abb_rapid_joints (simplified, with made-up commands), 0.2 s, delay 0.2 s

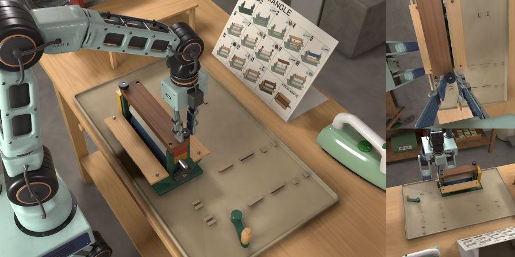R joints 12 4 7 114 -1 62 -101, 412 -40 223, 0 0 -100, 99 10 0, 26. Torso joints 368. Base. Camera -9 -695 1112, 37 55 -75, 83 -56 0
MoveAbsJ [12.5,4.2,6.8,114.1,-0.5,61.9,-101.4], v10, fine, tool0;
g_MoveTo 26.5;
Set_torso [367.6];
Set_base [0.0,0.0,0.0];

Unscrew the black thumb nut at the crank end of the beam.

MoveAbsJ [14.2,3.5,8.7,114.7,-0.4,61.3,-152.3], v40, fine, tool0;
g_MoveTo 17.4;
Set_base [-0.1,0.1,0.0];
